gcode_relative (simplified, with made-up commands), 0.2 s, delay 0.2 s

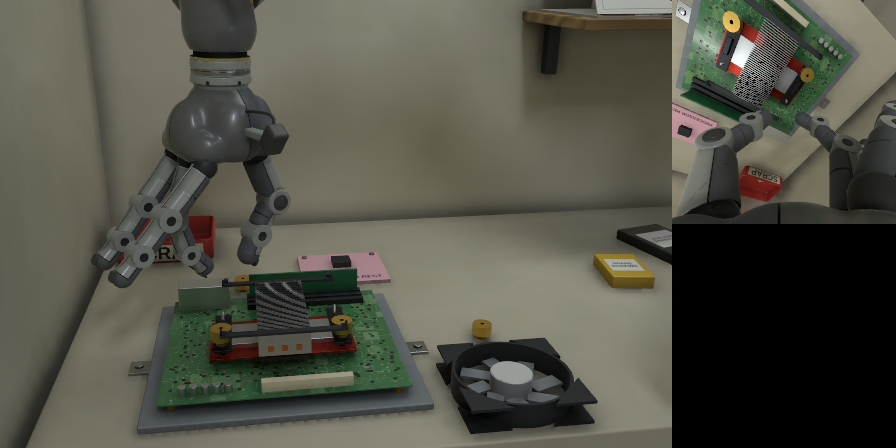R 672 183 119, 2 3 -100, 35 94 4, 31, tips 0 -29 176, 30 124 158, 0 26 178, -30 120 162. Base. Camera 202 707 398, 50 -80 -34, -85 -53 0

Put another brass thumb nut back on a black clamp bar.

G91 G1 X28.4 Y-41.2 Z-0.4 A-0.3 B0.3 C-12.8 S31.0
M100 (index) 0.0 1.0 -1.1
